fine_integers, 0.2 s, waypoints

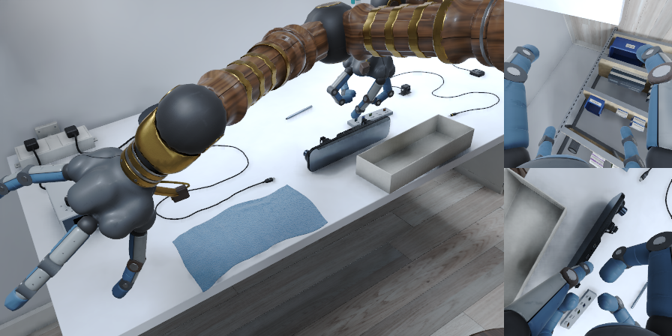R 690 57 123, 4 27 -96, 99 -15 -1, 15, tips 0 0 179, 34 0 132, 0 34 132, -34 0 132. L 452 835 281, 41 65 -64, -47 -46 -76, 195, tips 0 110 179, 110 0 179, 0 -110 179, -110 0 179. Camera -112 824 712, 72 -39 -57, -53 -85 -8
68982,5697,12271,-22323,-19135,-3058,1483,0,-3,17879,3421,36,13227,13,3440,13190,-3392,17,13221,45170,83547,28051,-21351,8010,-2151,19540,0,10976,17883,10984,0,17878,0,-10984,17878,-10983,0,17879

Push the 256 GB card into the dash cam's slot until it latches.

69627,6421,11061,-19415,-19329,-971,1552,0,-99,17954,3375,19,13373,6,3491,13308,-3376,27,13256,45161,83582,28078,-21354,8011,-2156,19540,0,10979,17881,10987,0,17877,0,-10987,17877,-10987,0,17877
